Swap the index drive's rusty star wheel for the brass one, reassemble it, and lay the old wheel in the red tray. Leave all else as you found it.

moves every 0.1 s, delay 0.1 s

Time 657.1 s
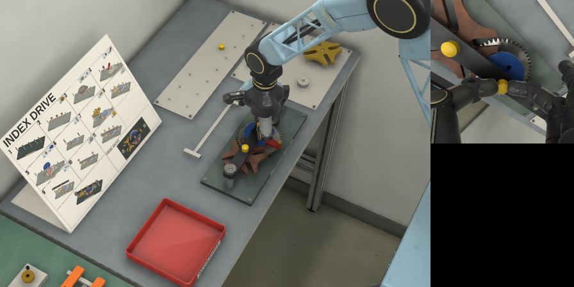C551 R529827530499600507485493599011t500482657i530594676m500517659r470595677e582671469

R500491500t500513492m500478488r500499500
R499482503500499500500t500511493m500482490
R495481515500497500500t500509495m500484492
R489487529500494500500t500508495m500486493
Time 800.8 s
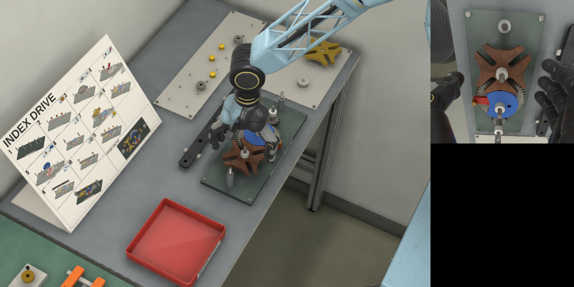C551 R518824512500600500413500549127t500423676i530573678m500573679r470573678e600675498

Rt500497500
R500500500t500501500
R500503500t500511500i500497500m500497500r500497500
R499510500t500514500i500493500m500494500r500493500
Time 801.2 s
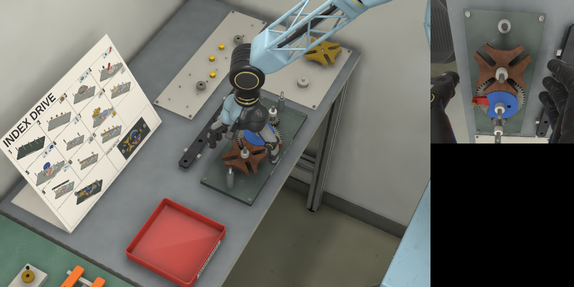C551 R519824512500600500413500549136t500419676i530578678m500577679r470578678e601675498

R499515501500501500500i500490500m500491500r500490500
R499516501t500507500i500489500m500490500r500489500
R500514500t500504500i500489500m500489500r500489500
R500511500t500504500i500489500m500489500r500489500
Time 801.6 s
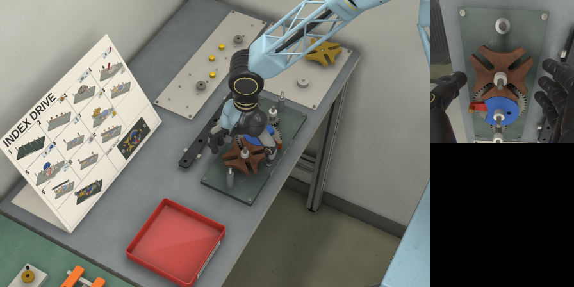C551 R518830512500600500413500550114t500431676i530568678m500569679r470568678e597677500

R500506500t500505500i500489500m500489500r500489500
Rt500507500i500489500m500489500r500489500
Rt500508500i500501500m500489500r500501500
Rt500509500i500502500m500489500
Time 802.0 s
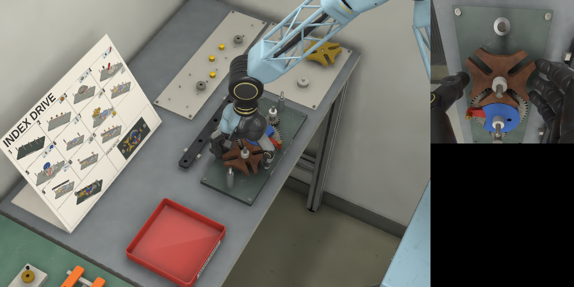C551 R518833512500600500413500550096t500436676i530557678m500555678r470557678e595679501

R501500499t500509500m500489500
Rt500502500m500495500
Rt500497500m500499500
Rt500506500i500495500m500495499r500495500
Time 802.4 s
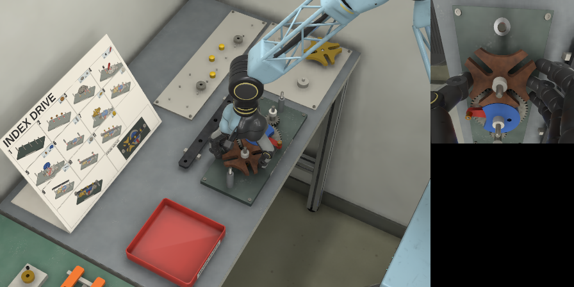C551 R518833512500600500413500550082t500442676i530559678m500547679r470559678e595678501

Rt500517499i500490500m500490499r500490500
R500499500t500524498i500487500m500486498r500487500
R500494500
R500487500t500524496i500485499m500484497r500485499e509495498
R500475500e515490494
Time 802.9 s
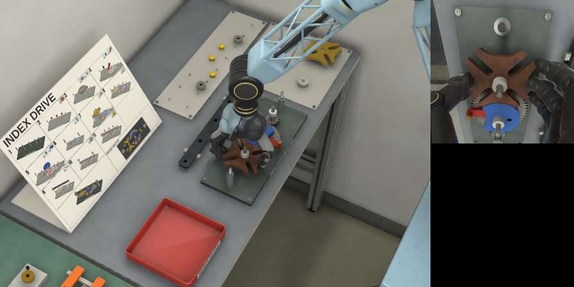C551 R518832512500600500413500550078t500445676i530556678m500546678r470557678e596678501

R502467502
R508467511t500524497i500486499
R515473523
R523484536
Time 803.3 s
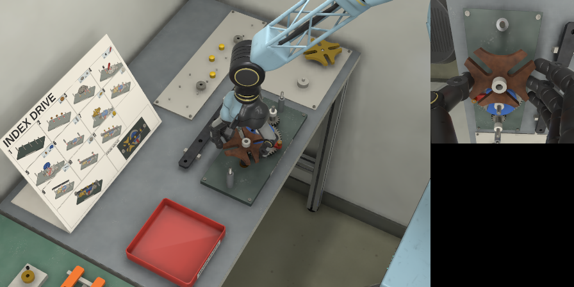C551 R519821514500600501413500550078t500445676i530556678m500546678r470556678e603673497

R527493543
R529498546e522503516
R530499547
R530499547500500500500
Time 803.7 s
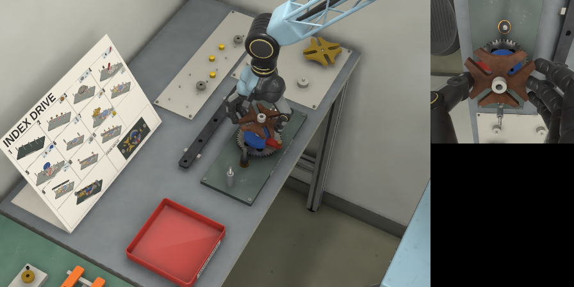C551 R532817534500600500413500550078t500445676i530556678m500546678r470556678e615673503

R529499546
R529499546
R530499546e518508516
R529499546500500500500
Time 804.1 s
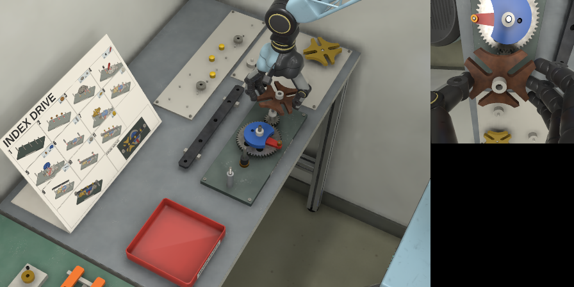C551 R545817554500600500413500550078t500445676i530556678m500546678r470556678e623675509

R529499546
R527501544
R525506540
R520516533
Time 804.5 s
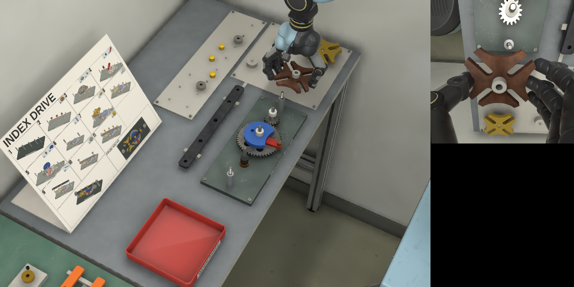C551 R556817572500600499413500550078t500445676i530556678m500546678r470556678e629679515

R514524524e504518522
R508526516
R506523512
R503517508
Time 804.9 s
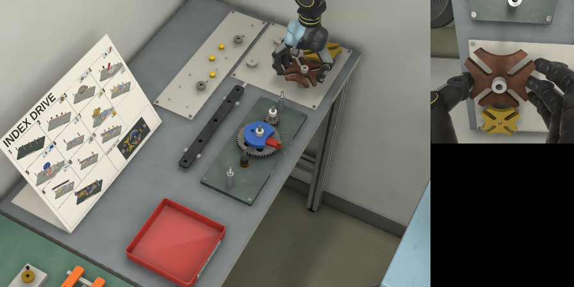C551 R563828584500600499413500550078t500445676i530556678m500546678r470556678e631687526

R502512505
R502506503
hold
hold
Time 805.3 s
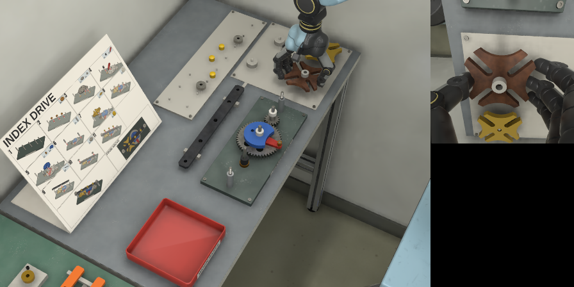C551 R564833587500600500413500550078t500445676i530556678m500546678r470556678e630690528

hold
hold
hold
R500500501
R500501503500500499500
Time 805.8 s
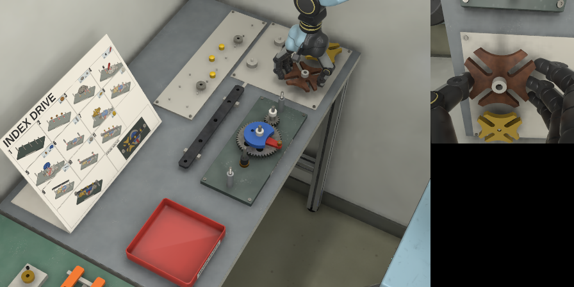C551 R564834587500600500413500550078t500445676i530556678m500546678r470556678e630689528

R499502504
R499502504500500499500
R500502503
R500502501
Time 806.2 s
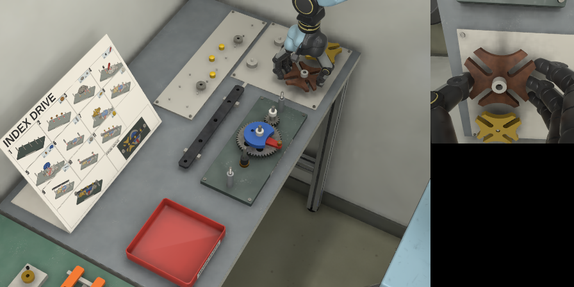C551 R564835588501600500413501550078t500445676i530556678m500546678r470556678e629691529

R500502500
R500503499
R500503500
R500503500
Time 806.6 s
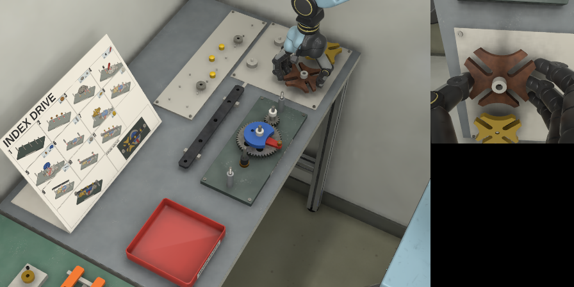C551 R564837589501600500413501550078t500445676i530556678m500546678r470556678e628692530

R500502500
R500503500
hold
R500498500
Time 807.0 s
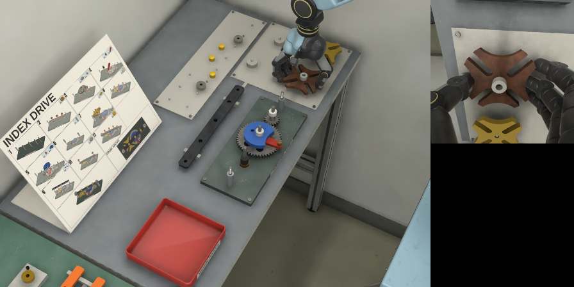C551 R563839589501600500413501550078t500444676i530555678m500545678r470556678e628693531

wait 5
R500500499t500521498i500489500m500488499r500489500
R501502499t500509500i500495500m500495500r500495500
Rt500499500i500501500m500501500r500501500
hold
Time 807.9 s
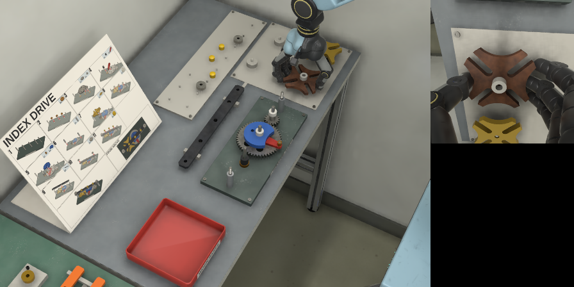C551 R564839589501600500413501550079t500444676i530556678m500546678r470557678e628693531

Rt500499500
Ri500501500m500501500r500501500
R500501500t500498500i500502500m500502500r500502500
Rt500494500i500506500m500507500r500506500
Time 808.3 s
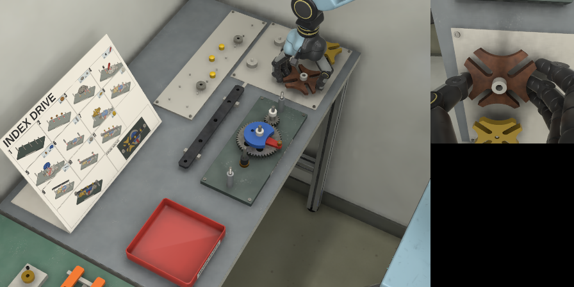C551 R564839589501600500413501550083t500442676i530558678m500548678r470558678e628693531

Rt500489500i500509500m500514500r500509500
R500497500t500489500i500510500m500518500r500510500
R502487502t500489500i500511500m500516500r500510500
R504477507t500489500i500511500m500514500r500511500
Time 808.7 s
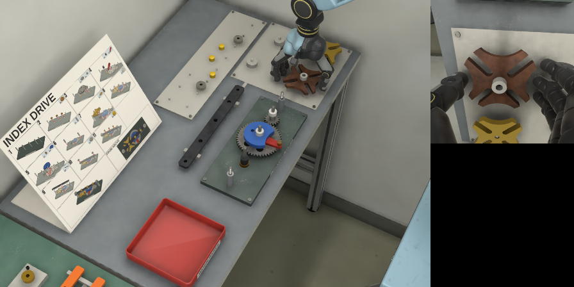C551 R564838589501600500413501550108t500432676i530568678m500563678r470568678e628693531

R512475521t500488500i500511500m500512500r500511500
R520480535500500501500
R524489542i500503500r500503500
R524496542t500498500i500499500r500499500e517516516
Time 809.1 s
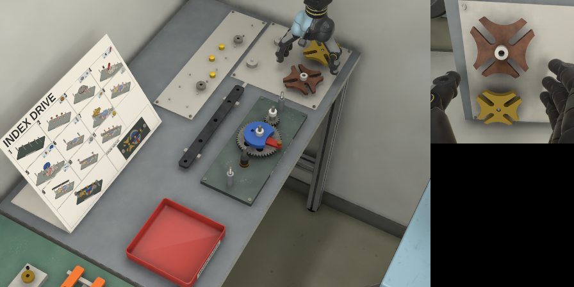C551 R572828602500600500413500550134t500420676i530580678m500577678r470580678e634692531

R521500537r500498500
R519502532
R514504524
R510505516
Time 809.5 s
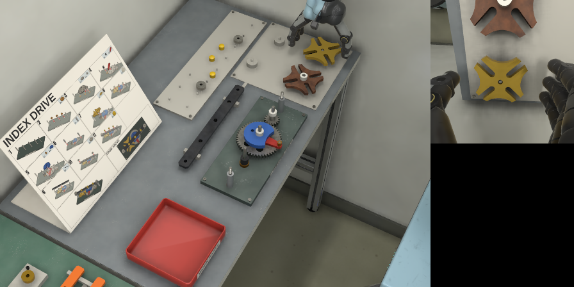C551 R579829615500600500413500550135t500419676i530578678m500577678r470578678e638698536

R505504509
hold
hold
hold
